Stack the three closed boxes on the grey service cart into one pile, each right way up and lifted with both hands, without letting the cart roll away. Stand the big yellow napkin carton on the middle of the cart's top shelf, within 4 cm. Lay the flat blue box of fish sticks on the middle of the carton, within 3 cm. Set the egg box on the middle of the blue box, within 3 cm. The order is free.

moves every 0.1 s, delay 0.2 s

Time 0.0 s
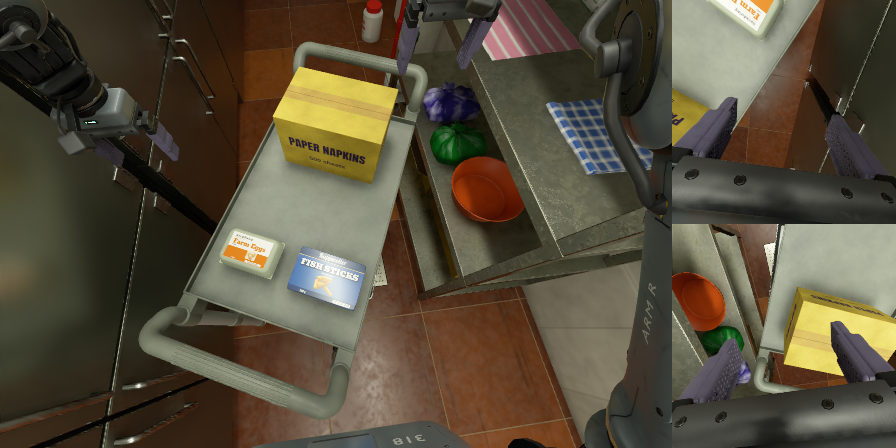C568 R540579352500600500401500487094e543516277 L410606325500600500401500488094e394525252

hold
R500498500 L500498500
R500492500e500492500 L500492500e500492500
R500484500e499484500 L500485500e500484500
R500478501e501479500 L500478501e500479500
R500475500e505479501 L500474500e501478500
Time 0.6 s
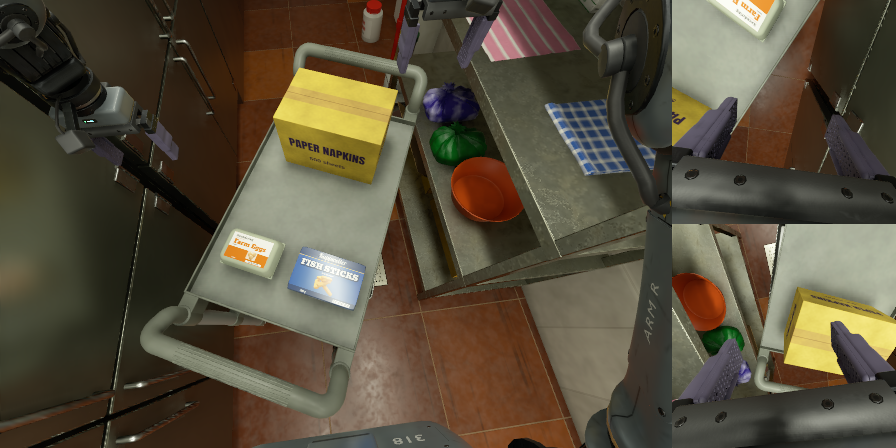C568 R540579352500600500401500487094e544517277 L410606325500600500401500488094e394526252

R500476500e504479501 L500476500e501478500
R500479500e501480500 L500479500e500479500
R500481500e500480500 L500481500e500480500
R500481500e500480500 L500480500e500480500
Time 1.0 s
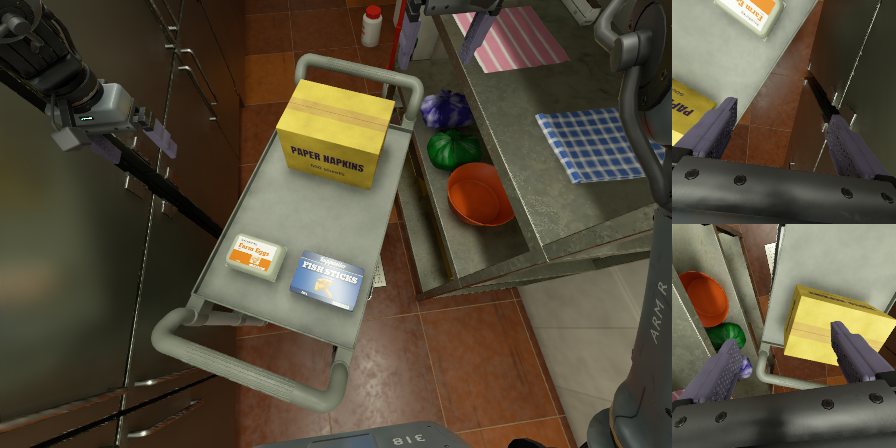C568 R540577352500600500401500487094e545517277 L410604325500600500401500488094e394526252

R500480500e500480500 L500481500e500480500
R500481500e499480500 L500481500e500480500
R500482500e498481500 L500481500e499481500
R500485500e495481500 L500485500e499482501
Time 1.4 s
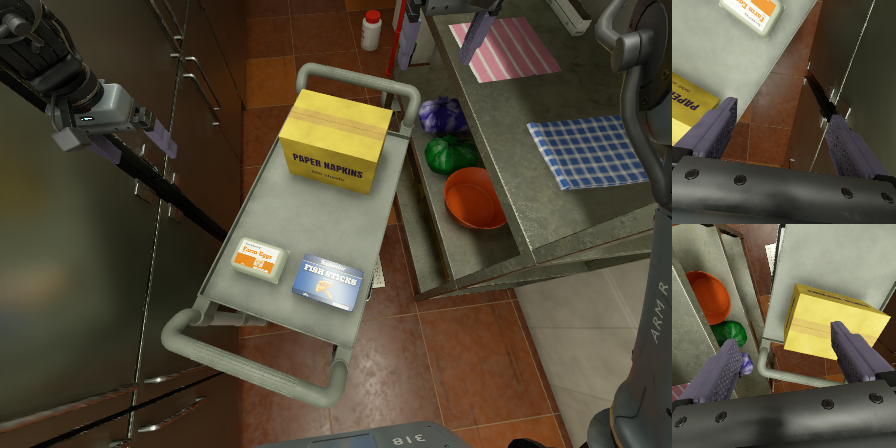C568 R540577352500600500401500487094e545517277 L410604325500600500401500488094e394525252

R500492500e495487499 L500492500e498488501
hold
hold
hold
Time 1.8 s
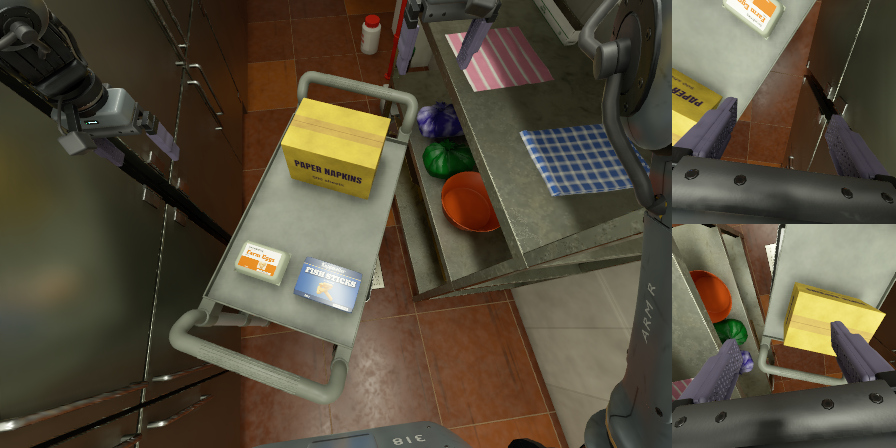C568 R540580352500600500401500487094e543517277 L410606325500600500401500488094e394525252

hold
R500499500
hold
R502500503501502500500
R505501507502506500500
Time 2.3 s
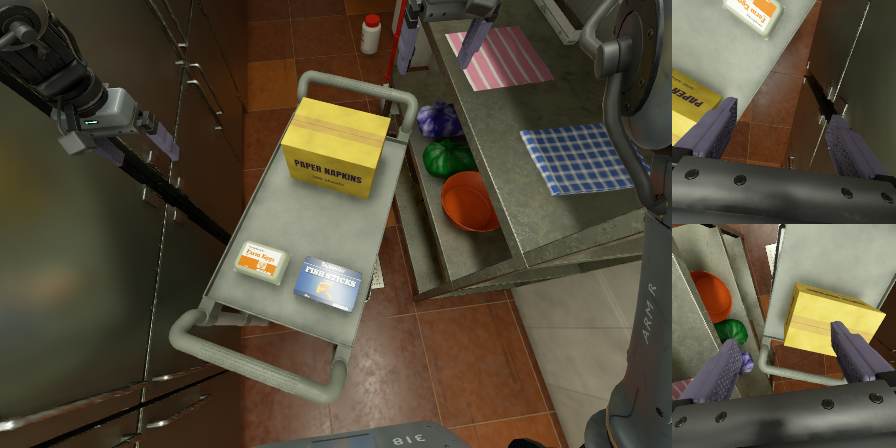C568 R540579352500600500401500487094e543516277 L410606325500600500401500488094e394525252

R509502510503509501500e501504504
R512502514505512501500e500505505
R515502519506516501500e501507505
R519501523508518502500e502508507
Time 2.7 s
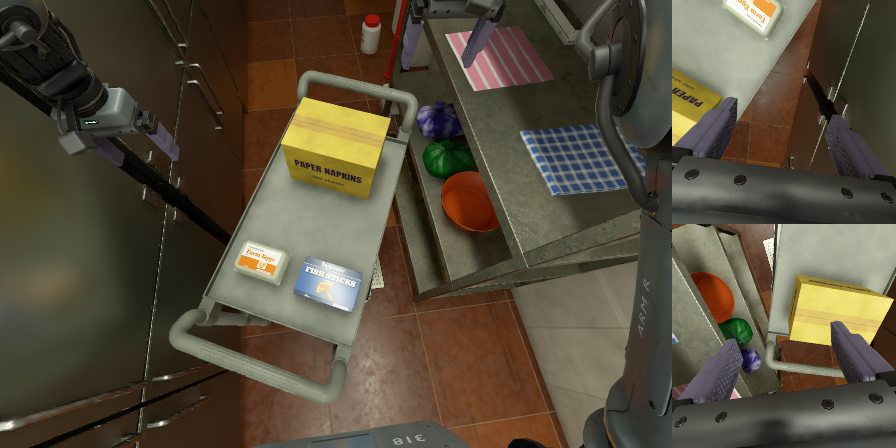C568 R543580355500600504400500497094e544517277 L410606325500600500401500488094e394525252

R524500527509520502500e503509507
R526499530511522502500e501510508
R529497532513524502500e500511508
R531493535515524502500e500512507
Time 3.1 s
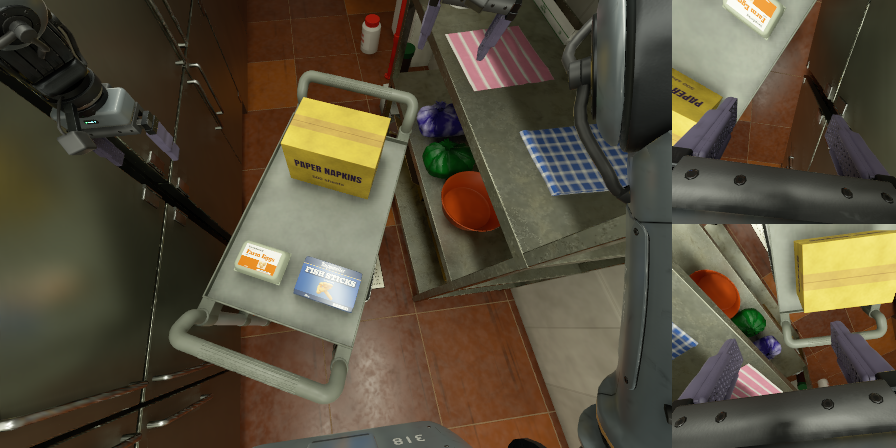C568 R552581366500599516404496526094e545521280 L410606325500600500401500488094e394525252

R532490536516523503500e501512507
R532486537518522503500e500513508
R531483537519521503500e499515508
R527479536520519504500e498516508
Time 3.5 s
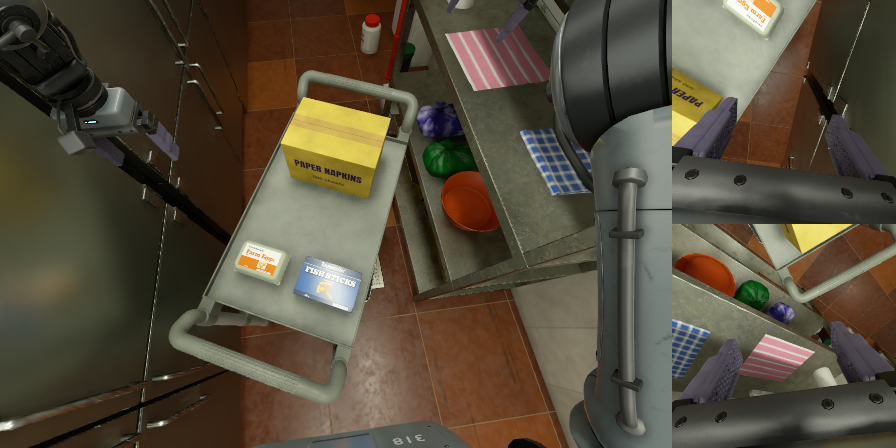C568 R566577382505593537419482556094e546526284 L410606325500600500401500488094e394525252

R522476535520516504500e498516508
R515475534519512504500e498518507
R508475532519508504500e497517507
R500476529517505505500e497517505
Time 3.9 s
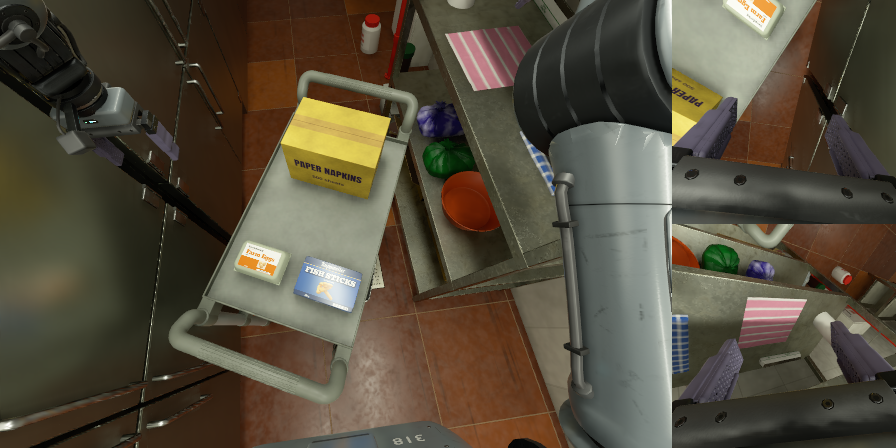C568 R576568397513579560438459567094e547532288 L410606325500600500401500488094e394525252

R491479526515502505500e496518506
R484484523512499505500e496519505
R476490520510497505500e495519505
R471496516507495505500e494518504
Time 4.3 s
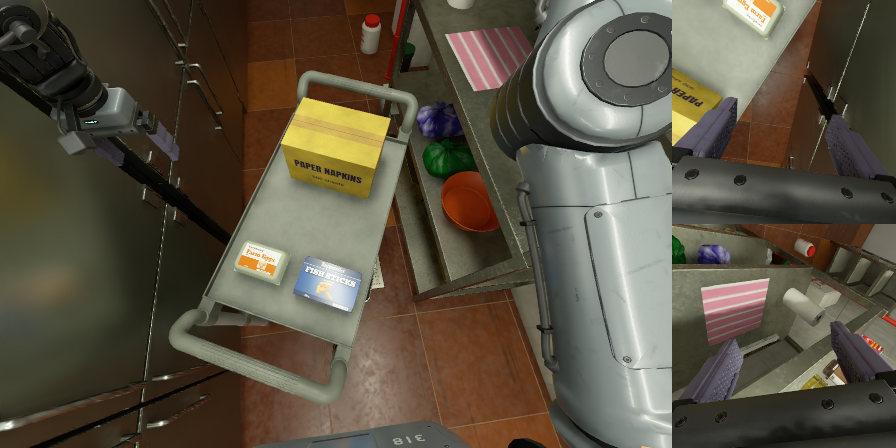C568 R575558410512563577446439558094e546540291 L410606325500600500401500488094e394525252

R467502512503494505500e497517504
R466508509500493505500e498517503
R466515505498493504500e496517503
R466518502496494504500e496516502
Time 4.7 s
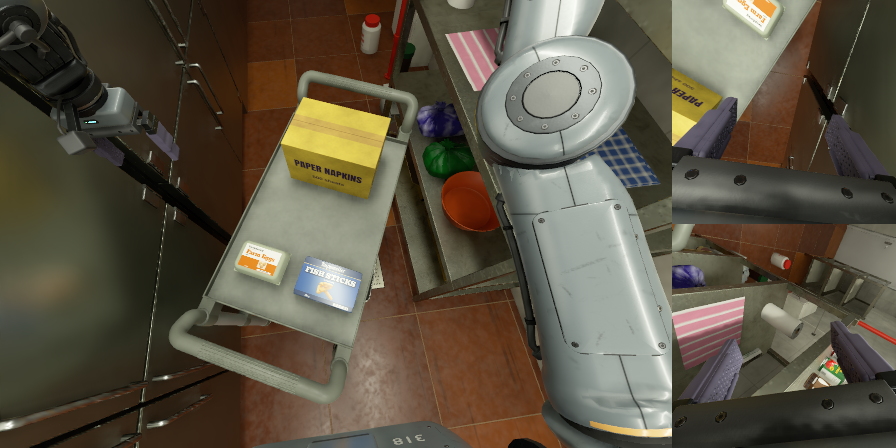C568 R562557416501558582447431550094e545547293 L410606325500600500401500488094e394525252

R468521500495494503500e496514502
R473522497494495503500e496512501
R476521496494496502500e496511500
R480520496494497501500e498510501
